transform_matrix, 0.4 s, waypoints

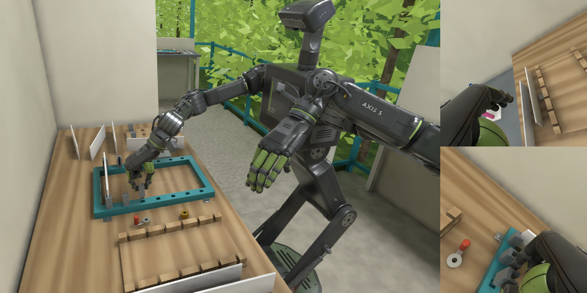R 598 22 921, -1 0 -100, 100 0 -1, 6, tips 15 31 124, 16 59 126, 6 45 65, -10 42 58, -22 41 52. L 349 339 1106, -1 0 -100, -97 -25 1, 96, tips 15 12 123, 21 -106 124, 4 -106 125, -13 -107 122, -28 -104 102. Base. Camera 687 793 1434, -38 -82 -43, -92 39 7
right matrix: 0.003 1.000 -0.013 0.598 1.000 -0.004 -0.003 0.022 -0.003 -0.013 -1.000 0.921; gripper: 0.006; thumb: 0.015 0.031 0.124; index: 0.016 0.059 0.126; middle: 0.006 0.045 0.065; ring: -0.010 0.042 0.058; little: -0.022 0.041 0.052
left matrix: 0.250 -0.968 -0.009 0.349 -0.968 -0.250 0.004 0.339 -0.006 0.008 -1.000 1.106; gripper: 0.096; thumb: 0.015 0.012 0.123; index: 0.021 -0.106 0.124; middle: 0.004 -0.106 0.125; ring: -0.013 -0.107 0.122; little: -0.028 -0.104 0.102
base: 0.000 0.000 0.000

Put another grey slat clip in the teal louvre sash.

right matrix: 0.012 1.000 -0.005 0.597 1.000 -0.012 -0.002 0.021 -0.002 -0.005 -1.000 0.913; gripper: 0.000; thumb: 0.016 0.039 0.123; index: 0.017 0.051 0.124; ring: -0.010 0.041 0.058; little: -0.021 0.042 0.052
left matrix: 0.250 -0.968 -0.008 0.349 -0.968 -0.250 0.005 0.339 -0.007 0.007 -1.000 1.106
